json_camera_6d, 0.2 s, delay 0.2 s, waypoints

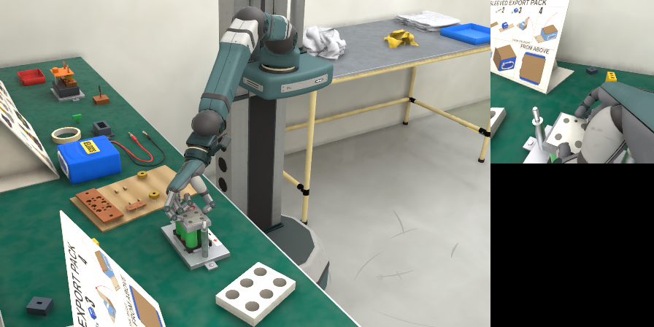R -115 127 1216, 32 94 -10, -86 25 -44, 29, tips 17 17 108, 16 78 108, 6 45 63. Base. Camera 776, 1 -88 -48
{"arm": {"position": [-0.115, 0.127, 1.216], "rotation": [0.394, -0.227, -0.891, -0.861, 0.250, -0.444], "gripper": 0.029, "thumb": [0.017, 0.017, 0.108], "index": [0.016, 0.078, 0.108], "middle": [0.006, 0.045, 0.063]}, "base": [0.000, 0.000, 0.000]}

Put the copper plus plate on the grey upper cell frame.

{"arm": {"position": [-0.117, 0.114, 1.214], "rotation": [0.403, -0.228, -0.886, -0.855, 0.251, -0.454], "gripper": 0.040, "thumb": [0.015, 0.009, 0.116], "index": [0.015, 0.084, 0.118], "middle": [0.006, 0.044, 0.068]}, "base": [0.000, 0.000, 0.000]}
